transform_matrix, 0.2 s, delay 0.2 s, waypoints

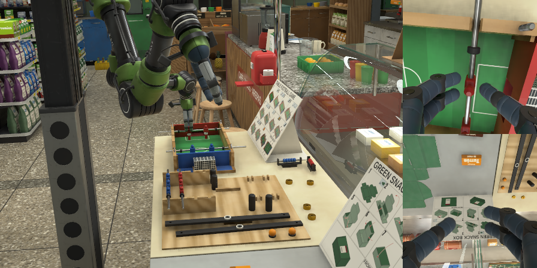R 345 -664 1306, 35 2 -94, -6 100 0, 36, tips 0 -27 145, 12 26 147, -12 26 147. L 336 487 885, 2 -8 -100, 1 100 -8, 24, tips 0 21 145, 12 -20 147, -12 -20 147. Base. Camera 234 -1723 1559, 7 95 -31, 100 -8 -4
right matrix: -0.936 -0.062 0.347 0.345 -0.057 0.998 0.023 -0.664 -0.347 0.002 -0.938 1.306; gripper: 0.036; thumb: 0.000 -0.027 0.145; index: 0.012 0.026 0.147; middle: -0.012 0.026 0.147
left matrix: -1.000 0.010 0.022 0.336 0.008 0.997 -0.080 0.487 -0.022 -0.079 -0.997 0.885; gripper: 0.024; thumb: 0.000 0.021 0.145; index: 0.012 -0.020 0.147; middle: -0.012 -0.020 0.147
base: 0.000 0.000 0.000

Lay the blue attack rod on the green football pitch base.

right matrix: -0.938 -0.052 0.342 0.345 -0.049 0.999 0.017 -0.665 -0.342 -0.001 -0.940 1.306; gripper: 0.035
left matrix: -0.995 -0.091 0.030 0.336 -0.094 0.990 -0.102 0.474 -0.020 -0.105 -0.994 0.914; gripper: 0.022; thumb: 0.000 0.020 0.145; index: 0.012 -0.019 0.146; middle: -0.012 -0.019 0.146
